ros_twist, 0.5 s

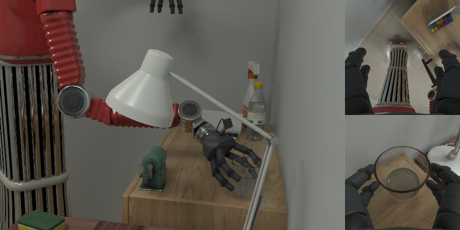R 334 -759 54, 16 -85 -50, -98 -19 0, 95, tips 18 -56 147, 18 56 146, -18 56 147, -18 -56 147. L 544 -53 458, 0 0 -100, 0 -100 0, 126, tips 18 74 147, 18 -74 147, -18 -74 147, -18 74 147. Camera -424 -1501 487, 55 79 -25, 82 -57 2

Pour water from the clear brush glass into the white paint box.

right_twist: {linear: {x: 0.000, y: 0.000, z: 0.000}, angular: {x: 0.00, y: 0.00, z: 0.00}}
right_gripper: {position: 0.080}
right_thumb: {thumb_x: 0.000, thumb_y: 0.018, thumb_z: 0.000}
right_index: {index_x: 0.000, index_y: -0.019, index_z: 0.001}
right_middle: {middle_x: 0.000, middle_y: -0.016, middle_z: 0.000}
right_ring: {ring_x: 0.000, ring_y: 0.016, ring_z: 0.000}
left_twist: {linear: {x: 0.000, y: 0.000, z: 0.000}, angular: {x: 0.00, y: 0.00, z: 0.00}}
left_gripper: {position: 0.126}
left_thumb: {thumb_x: 0.000, thumb_y: 0.000, thumb_z: 0.000}
left_index: {index_x: 0.000, index_y: 0.000, index_z: 0.000}
left_middle: {middle_x: 0.000, middle_y: 0.000, middle_z: 0.000}
left_ring: {ring_x: 0.000, ring_y: 0.000, ring_z: 0.000}
